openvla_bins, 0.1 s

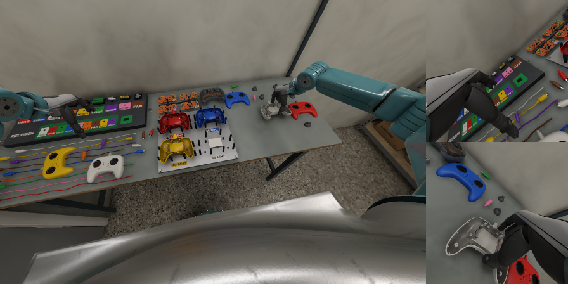R 304 -167 679, 4 64 76, -14 -75 64, 39, tips 15 11 124, 15 87 126, 6 43 70. L -439 -72 494, 0 50 87, 19 85 -49, 96, tips 15 12 123, 21 -106 124, 4 -106 125. Base. Camera 531, 0 -50 -86

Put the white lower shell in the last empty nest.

128 122 118 128 128 128 64 128 128 128 128 127 128 128 128 127 128 128 128 128 128 128 255 128 128 128 128 128 128 128 128 128 128 128 128
